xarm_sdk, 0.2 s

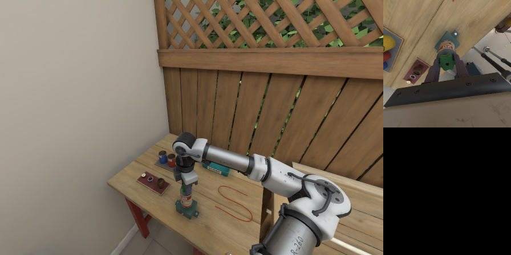R 594 53 165, 0 0 -100, -87 -49 0, 34. Base. Camera 261 6 651, 86 6 -51, 7 -100 0
arm.set_servo_cartesian([594.3, 52.6, 165.1, 179.8, 0.0, -60.6])
arm.set_gripper_position(266)
base.move(0.0, 0.0, 0.0)

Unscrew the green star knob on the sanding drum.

arm.set_servo_cartesian([594.1, 53.6, 168.0, 180.1, -0.3, -31.1])
arm.set_gripper_position(188)
base.move(0.1, 0.1, 0.0)
